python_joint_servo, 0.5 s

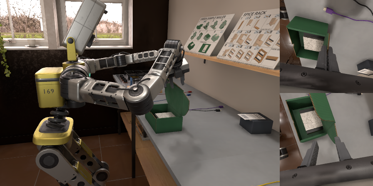R joints 86 43 -55 94 92 -90 -38, 516 -153 274, 31 44 -84, 95 -10 30, 40. L joints 93 32 -81 62 108 -88 -57, 569 151 185, 1 -42 -91, 100 2 0, 2. Torso joints 347. Base. Camera 141 -1064 511, 20 94 -28, 98 -21 1
right.servo_j([1.497, 0.759, -0.954, 1.642, 1.600, -1.573, -0.664])
right.gripper.move(0.040)
left.servo_j([1.632, 0.556, -1.411, 1.082, 1.892, -1.533, -0.998])
left.gripper.move(0.002)
torso.move(0.347)
base.move(0.000, 0.000, 0.000)

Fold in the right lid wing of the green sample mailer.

right.servo_j([1.525, 0.477, -1.049, 1.001, 1.645, -1.749, -1.030])
right.gripper.move(0.025)
left.gripper.move(0.000)
